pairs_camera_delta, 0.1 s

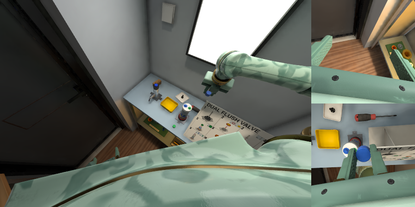R 279 -59 542, 11 36 92, 88 40 -26, 26. L -277 290 583, -36 -26 90, 89 -38 25, 110. Base. Camera 749, 0 -54 -84

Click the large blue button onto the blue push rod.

R: position x=-51 y=+4 z=+12 rotation rx=-0.3 ry=-5.6 rz=-7.7 grip=-9 | L: position x=+0 y=+0 z=+0 | base forward=+0 left=+0 turn_left=+0.0
